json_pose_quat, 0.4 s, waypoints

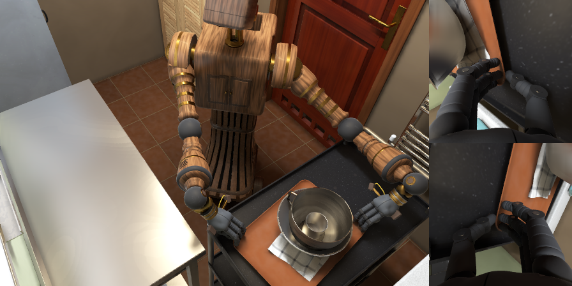R 746 132 -2, 12 65 -75, 18 73 66, 3, tips 0 -17 144, 23 11 147, 0 4 145, -23 3 146. L 607 579 -4, 37 -54 -76, -37 66 -65, 3, tips 0 17 145, 23 -10 147, 0 -3 144, -23 -12 146. Camera 1288 154 1180, -62 -12 -77, -19 98 0
{"right": {"position": [0.746, 0.132, -0.002], "rotation": [0.026, 0.106, 0.930, 0.350], "gripper": 0.003, "thumb": [0.000, -0.017, 0.144], "index": [0.023, 0.011, 0.147], "middle": [0.000, 0.004, 0.145], "ring": [-0.023, 0.003, 0.146]}, "left": {"position": [0.607, 0.579, -0.004], "rotation": [0.115, -0.247, 0.904, -0.330], "gripper": 0.003, "thumb": [0.000, 0.017, 0.145], "index": [0.023, -0.010, 0.147], "middle": [0.000, -0.003, 0.144], "ring": [-0.023, -0.012, 0.146]}}

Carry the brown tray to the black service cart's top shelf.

{"right": {"position": [0.745, 0.132, 0.009], "rotation": [0.019, 0.102, 0.928, 0.357], "gripper": 0.032, "thumb": [0.000, -0.031, 0.145], "index": [0.023, 0.021, 0.147], "middle": [0.000, 0.019, 0.146], "ring": [-0.023, 0.020, 0.146]}, "left": {"position": [0.607, 0.578, 0.006], "rotation": [0.116, -0.246, 0.904, -0.329], "gripper": 0.029, "thumb": [0.000, 0.027, 0.145], "index": [0.023, -0.022, 0.147], "middle": [0.000, -0.020, 0.146], "ring": [-0.023, -0.020, 0.146]}}
